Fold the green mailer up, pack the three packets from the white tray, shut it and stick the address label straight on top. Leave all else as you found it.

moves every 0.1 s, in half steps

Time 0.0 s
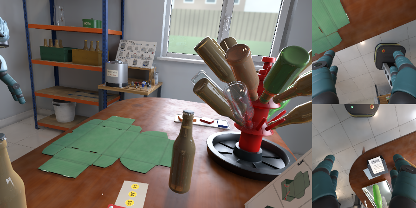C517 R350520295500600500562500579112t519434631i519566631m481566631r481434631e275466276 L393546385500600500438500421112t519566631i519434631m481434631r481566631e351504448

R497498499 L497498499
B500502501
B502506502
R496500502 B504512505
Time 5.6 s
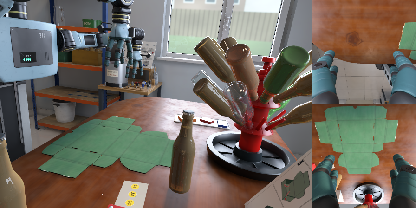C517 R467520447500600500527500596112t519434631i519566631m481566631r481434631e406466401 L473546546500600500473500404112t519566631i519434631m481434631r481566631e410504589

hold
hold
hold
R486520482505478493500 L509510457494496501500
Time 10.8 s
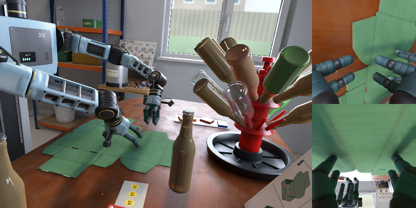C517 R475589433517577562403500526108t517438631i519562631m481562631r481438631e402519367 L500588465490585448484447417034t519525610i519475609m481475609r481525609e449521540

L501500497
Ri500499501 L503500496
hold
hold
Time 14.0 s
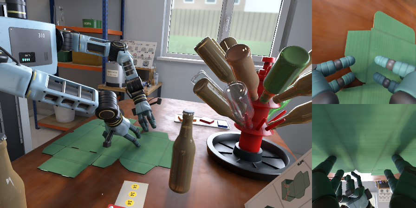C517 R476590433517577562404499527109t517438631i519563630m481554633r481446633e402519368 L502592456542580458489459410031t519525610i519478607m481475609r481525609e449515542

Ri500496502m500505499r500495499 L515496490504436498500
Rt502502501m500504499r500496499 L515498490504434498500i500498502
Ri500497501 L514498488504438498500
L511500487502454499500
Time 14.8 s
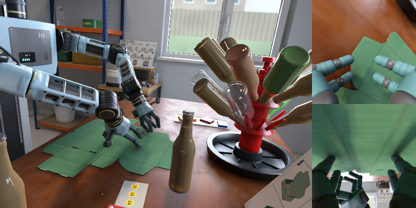C517 R476589433517577562404499527110t518435630i519562630m481560632r481440632e403519368 L506592457552582475526457413034t519525610i519475610m481473611r481525609e450519535

L532502515471516517500m500505496
L526500511477512512500
L516498505488508506500
hold
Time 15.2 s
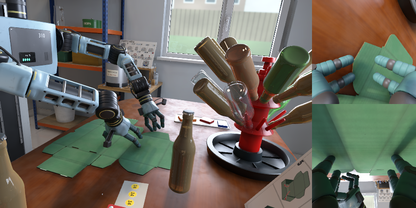C517 R476589433517577562404499527110t518436630i519562630m481560632r481440632e402519368 L510592458544582463523450417034t519525610i519475610m481476608r481525609e449520540

hold
Rm500499500r500501500
hold
R493512504 L500496504499504503500m500501500
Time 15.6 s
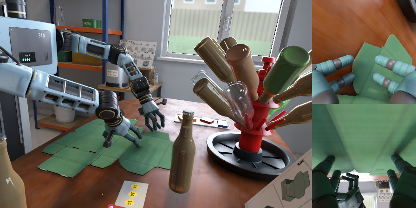C517 R476589433517577562404499527110t518436630i519562630m481559632r481441632e402519368 L510592458544582463523450417034t519525610i519475610m481476608r481525609e449520540

R493488504 L498488517498512505500
R504474503502498499500 L492484524499528512500
R520468499503502501500m500501500r500499500 L485484523499546519500m500499501
R538472496502506504500t500501500i500501500m500502499r500498499 L479486516497560524500
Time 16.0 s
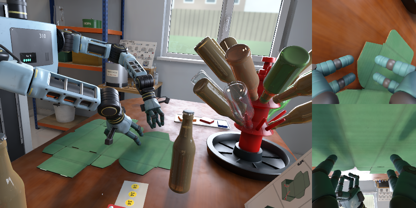C517 R477586433516577562404498527105t519439631i519560631m481560632r481440632e402518367 L509590462531585457513451414034t519525610i519475610m481477608r481525609e448518544

R552486491503508505500t500499500 L476488506497566529500m500498501
R548502493501506506500m500502499r500498499 L475492500495570530500
R531518495i500501500 L476494497493572531500m500499501
R512528498501502502500 L478494496493562526500
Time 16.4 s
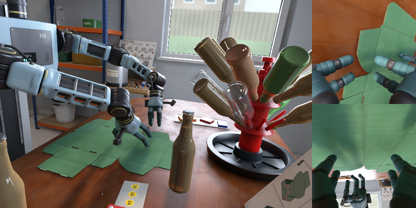C517 R485587432515577562405495530107t519438631i519561631m481561631r481439631e407520373 L505589462499586449488449415034t519525610i519475610m481475609r481525609e449521540

R502532499 L482494496495540516500
R497530499
R497532499
R498534501
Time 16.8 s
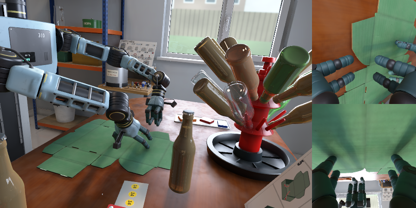C517 R484589431518576562405498530108t516438631i519562631m481562631r481438631e407522374 L502588461488585449480447418034t519525610i519475610m481475610r481525609e449523533

Rt502501500
hold
hold
Rt504500500
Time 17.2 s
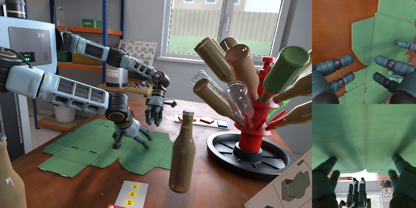C517 R485590431519576562405498531108t515439631i519563631m481562631r481438631e407522374 L502588461488585449480447417034t519525610i519475610m481475610r481525609e449523533

Ri500498501
Rt505500501
Rt506500501i500497501
L504504500
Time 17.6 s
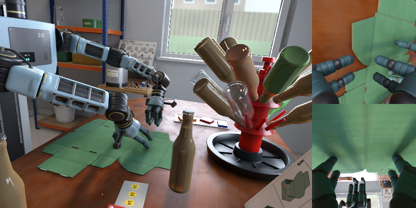C517 R485590431519577562405499531108t515439631i519563631m481562631r481438631e407522374 L502588461488585449480447417034t519525610i519475610m481475610r481525609e449523533

Rt507500501 L505506502
Ri500496501
Rt507500500
Rt508500500
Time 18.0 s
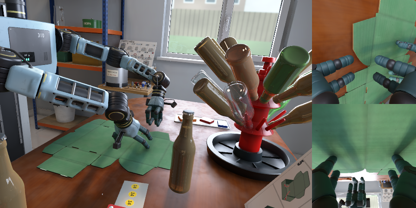C517 R485590431519577561405499530109t517438631i519563630m481562631r481438631e407522374 L503588462488585449480447417034t519525610i519475610m481475610r481525609e449524532

Rt508500500
Rt508500500i500496502
Rt508500500 L504506498
R497528499503500510500i500496502 L503526494
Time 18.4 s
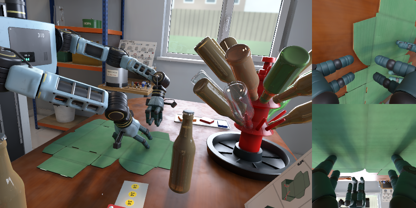C517 R485589432520577561405501530108t518438631i519562631m481562631r481438631e407522374 L502589462488585449480447417034t519525610i519475610m481475610r481525609e449524532

R496528500502500508500 L503546489
Rt508501500 L504544491
Ri500496501 L504528491
L502512487
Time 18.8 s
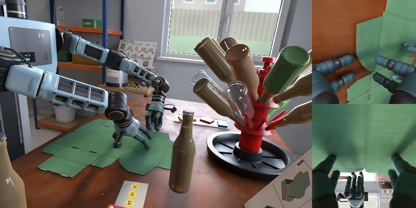C517 R485589432520577561404502529108t519438631i519562631m481562631r481438631e407522374 L503594461488585448480447417033t519525610i519476610m481475609r481525609e449526529

L501506481
Ri500496501 L502504474i500499500
Rt506502501 L502504474
L502504478
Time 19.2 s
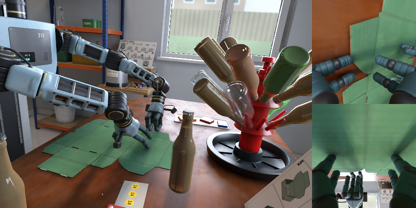C517 R484589432520577561404502529108t520437631i519561631m481562631r481438631e407522374 L503594458488585449480448417034t519525610i519475609m481475609r481525609e449526526

Rt505502501
R499530498505502509500t505503501
hold
Rt505504501
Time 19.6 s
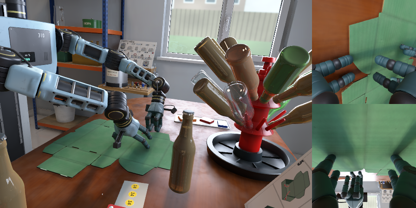C517 R485589432520577561404502529108t520437631i519561631m481562631r481438631e407522374 L503594458489585449481448417035t519525610i519474610m481475609r481525609e449526526

Ri500497501 Lm500499500
Rt504504501
Rt504504501i500497502
L501504488499502498500
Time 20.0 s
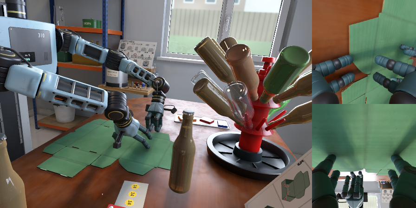C517 R485589432520577561405502530108t519437631i519562631m481562631r481438631e406522374 L503594458489585449481448417035t519525610i519474610m481475609r481525609e449526526

Rt504505501i500497502 L500504487497502495500i500501500
L500502487497502490500i500501499m500499501
Rt504505501i500497501 L500502487496502488500
L498502488498504488500
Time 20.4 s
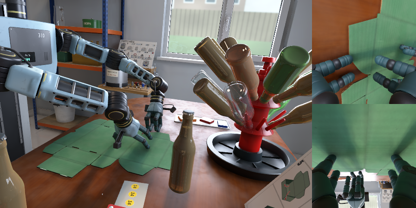C517 R485589432520577561405501530108t519438631i519562631m481562631r481438631e407522374 L503594457494585448478448417035t519525610i519474610m481475609r481525609e449526529

Rt503505501 L498500488497504486500i500502499
L497500486497502486500
Rt503505502 L497500486497502486500i500503498
L497500486497502486500
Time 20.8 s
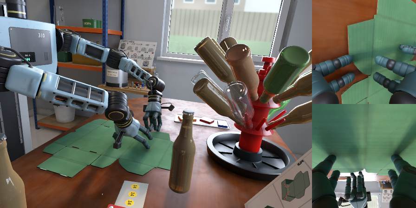C517 R485590432520577561405501530108t519437630i519562631m481562631r481438631e407522374 L503594457501585448474450418036t519525610i519474611m481475609r481525609e449525534

L499500485497502486500
R496528500 L499500485496502484500i500504497
Rt504506502 L499500485496502479500
L496498484496502475500i500504497
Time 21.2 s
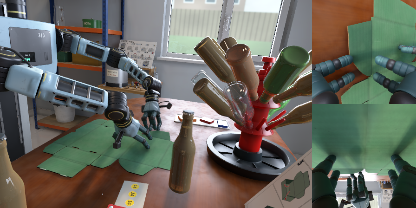C517 R485590432520577561405501531108t519437631i519561631m481562631r481438631e406522374 L503593457509584447470451418035t519525610i519474610m481475609r481525609e448525538

L496498484496504471500
Rt503507502 L496498484496504471500
L496496484496502471500
L496498484497502477500
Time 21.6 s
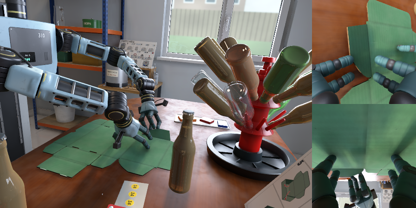C517 R485590432521577561405501531108t518438631i519562631m481562631r481438631e406522374 L503592456523580445462456419033t519525610i519476609m481475610r481525609e447523543

L497500486497502486500
Rt504507503 Lm500500499
hold
Li500502500
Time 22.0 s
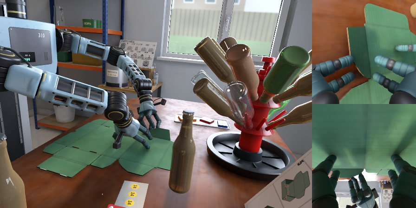C517 R485589432521577561405501531108t518438631i519562631m481562631r481438631e406522374 L503592456527579444460457419033t519525610i519476608m481475609r481525609e447522544

Rt504508502i500497500
L499504489500500500500
L502504487503482501500i500501501
Ri500497501 L507504483503464501500
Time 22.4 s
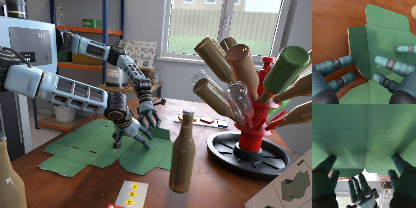C517 R485590432521577561405502531108t518438631i519562630m481562631r481438631e406522373 L503592456529579446464457417034t519525610i519475609m481475609r481525609e447522544

L510504481503448501500
L514502479503442501500
Rt504508502i500497502 L517500480503438501500e511500456
L518500479504438500500
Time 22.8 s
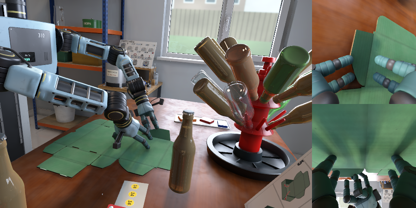C517 R485590432521577561405502531108t518438631i519562631m481562631r481438631e406522373 L505592454544580460492459409034t519525610i519475609m481475609r481525609e448521540

L518500479504438498500
L518500479504440498500i500502500
Ri500497501 L513500482502456499500
L511500486500476500500m500502499
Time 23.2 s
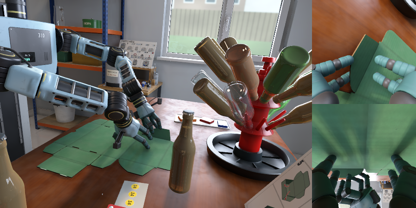C517 R485590431521577561405501531108t519437631i519562631m481562631r481438631e406522374 L508592453554581476519461410033t519525610i519476609m481473611r481525609e449523533

Rt504509502i500497501 L514504493493496508500m500503498
L522504500483510515500i500501502m500504497
Rt503510503 L531504507476516519500
L536504513473518521500m500504496
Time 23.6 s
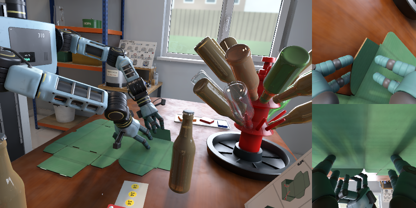C517 R485590431521576561405501531108t519437630i519561631m481562631r481438631e406522374 L510592454547582467519455413034t519525610i519475610m481474610r481525609e449523534

L527502509
Rt503511503 L517498507489506508500i500501500
L508498503495502503500i500499499
hold
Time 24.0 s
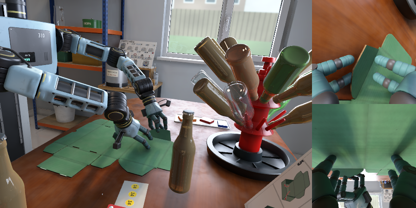C517 R485590431521576561405501532108t519438631i519562631m481562631r481438631e406522373 L513592454542582460518449416033t519525610i519476610m481475609r481525609e449524536

Lm500502499
hold
R494512501502498508500t501516501i500499500m500488500r500512500
R496480500502502508500t500514500 L504500495500502500500
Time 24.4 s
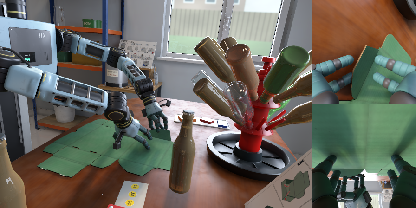C517 R485590431521577561405501532108t518439630i519563631m481557631r481443631e406521373 L513592455542581459518449416034t519525610i519475609m481476609r481525609e449524536

R478460498504502507500i500499500m500488500r500512500 L504500495
R446450496509502504500t500514501i500499501m500490500r500510500e466464448 Lm500501500
R410456492511500499500t500513501i500475503m500479500r500521500 L495496498500502500500
R385474492512500496500t500527498i500452498m500459493r500541493
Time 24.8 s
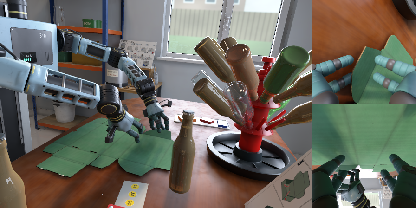C517 R477583430521575563406499533078t518458631i519552633m481540632r481460632e402516366 L514592454541581459517449416034t519525610i519475609m481476609r481525609e449524536

R374488491513500495500t500501500i500498499m500500499r500500499
R369496491513498495500i500501497m500511500r500489500
R369498491514498497500 Lm500500501
R367500492513498495500t500494500
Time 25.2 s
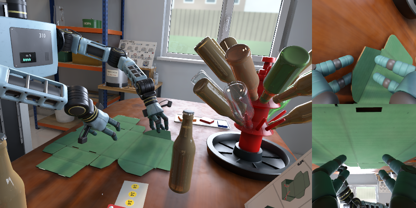C517 R457582429524570568406499533071t518457631i519544632m481542631r481458631e387514354 L514592454541582459516449416034t519525610i519475609m481476609r481525609e449524536

R367500492513498495500 L498498501m500499501
R367500492515498494500
R368498494515498494500
R368500494513500495500
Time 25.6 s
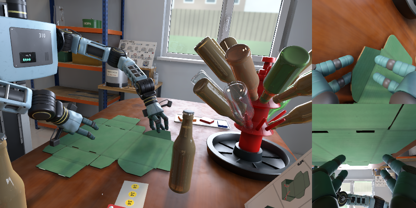C517 R436582428526563573406500533073t518456631i519545631m481544631r481456631e369515346 L514592454541582459516449416034t519525610i519475609m481475610r481525609e449524536

R392508495512500496500 Lm500500499
R429524498
R466540500
R488548502
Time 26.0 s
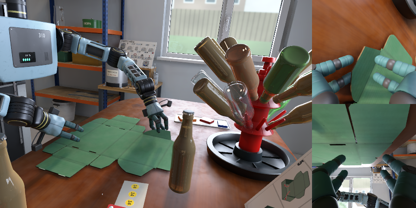C517 R425586427527560575406500533073t518456631i519545631m481544631r481456631e357516344 L514592454541582459516449415034t519525610i519475609m481475609r481525609e449524536

R496544502 L496500497
L491498491496500502500
L485496485495502503500
Rt501500500 L484496479493502504500
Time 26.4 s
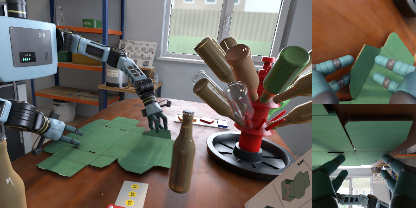C517 R425589427526560576406499534073t518455631i519544630m481544631r481456631e358518345 L512592452540581457516448416034t519525610i519475609m481475610r481525609e449524535

L483486480489512501500
L478462484484530495500
Ri500500501 L475444491483546484500
Rt502500500 L470436495484556470500m500501499
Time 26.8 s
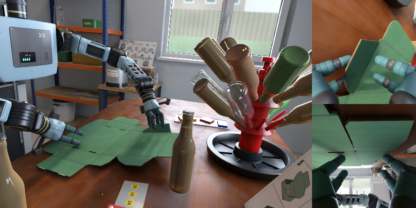C517 R425589427527560576406499534073t517456631i519544630m481544631r481456631e358518345 L509586450535576445500441419034t519525610i519475609m481474610r481525609e448524539

L465438498487560462500
L458442502487564457500
R497516499t503500501 L453444504487566457500m500502498
L447446507484566461500
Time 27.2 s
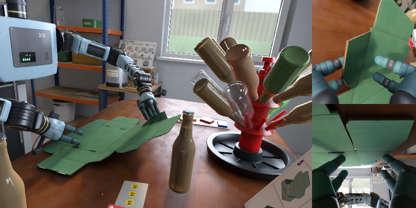C517 R425589427527560575406500533073t517456631i519545631m481544631r481456631e358518345 L502577450528563428459440431034t519525610i519475609m481474610r481525609e445523549

Ri500500502 L441448513483566464500m500503498
Rt504500501 L436450515481568467500
Rt504500500 L431454520477566469500m500503497
Ri500500501 L429458523474564466500
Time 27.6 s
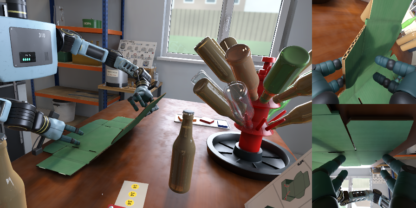C517 R425588427526560576405500533073t518456631i519544632m481544631r481456631e358518345 L492569452510551415428445458034t519525610i519475609m481474610r481525609e440528557

L424464528470552464500
Rt504500500 L421472530467536458500m500503497
L417480532467518458500
Ri500499500 L415490531469502462500
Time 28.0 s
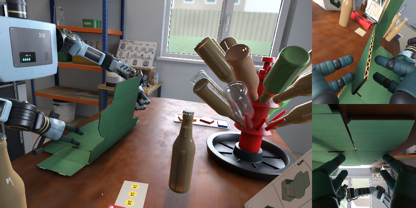C517 R425588427526560576405500532073t519456631i519544632m481544631r481456631e358518345 L479564457502534406411458483034t519525610i519475609m481475609r481525609e431534566

L414500529474490466500
L413512527479482473500m500502499
L416524525484478479500
L419536522487476484500e404538536
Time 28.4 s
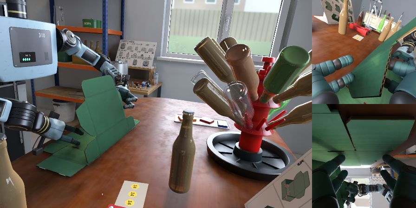C517 R425589427526560576405500532073t519455631i519544631m481544631r481456631e358518345 L466566462516521404407470478034t519525610i519475609m481475609r481525609e418537576

L425548521491478487500e394554521
L432558517494480492500m500502499e387566507
L449556515495484496500m500502499
Rt503501500 L469540509
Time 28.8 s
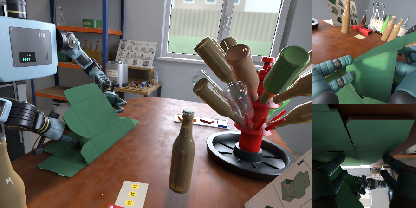C517 R425589427526560576405500532073t519455631i519544631m481544631r481456631e358518345 L456573465527516405408475470034t519526610i519475609m481475609r481525609e401546579

Ri500500501 Lt500499499
L496510500501498502500
hold
hold
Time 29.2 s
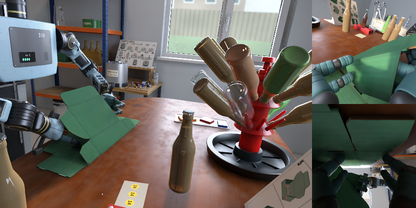C517 R425589427526560576405500532073t519455631i519544631m481544631r481456631e358518345 L455575466528517406409475468034t519525610i519475609m481475609r481525609e397548579

L501502497
Rt503502500 L498502496
L494510497t500499499
L487516496m500502500
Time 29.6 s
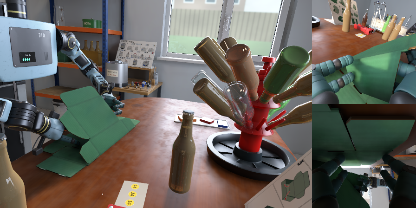C517 R425589427526560576405500532073t519455631i519544631m481544631r481456631e358518345 L454576466528517406409475468034t519525609i519475609m481475609r481525609e397548579

L487514496
L495504496498502501500t500499500
L523480492500508504500e525498496
Rt502502500 L553456488504516507500e557488493
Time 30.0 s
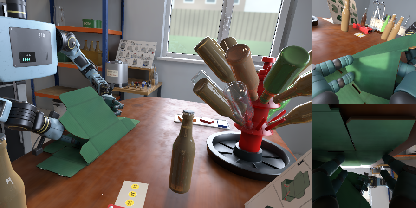C517 R425589427526560576405500532073t519455631i519544631m481544631r481456631e358518345 L455575465526517405408474470033t519524609i519475609m481476609r481525609e396549578

L578438489507520510500e586478487
L591434489509522513500t500501500
L601444495514524518500
L606460504518524522500
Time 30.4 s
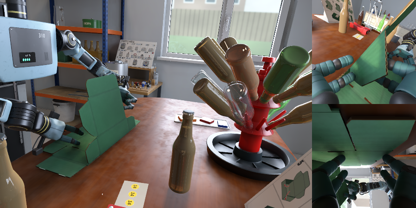C517 R425589427526560576405500532073t519456631i519544631m481544631r481456631e358518345 L469566464512524404407468481034t519525609i519475609m481477609r481525609e411546575

L601476524524516528500m500500501
L588488544527504535500m500499500
L557498554530482541500
L524504551533462542500
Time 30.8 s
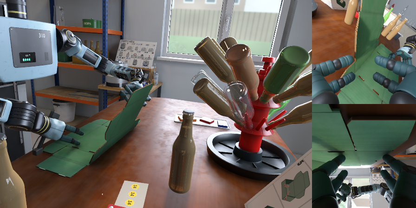C517 R425589427526560576405500532073t519456631i519545631m481544631r481456631e358518345 L482565470505539408415453475034t519525609i519475609m481476609r481525609e422541571

L497510542533446542500m500499500
L482510534533440542500
L476510528532438540500
L476508524531440538500
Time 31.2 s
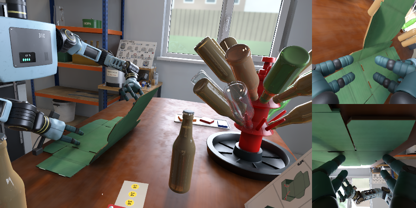C517 R425589427526560576405500532073t519456631i519545631m481544631r481456631e358518345 L480567476522559422441444442034t519525609i519475609m481475609r481525609e421530578

L483506515523454526500
hold
hold
hold
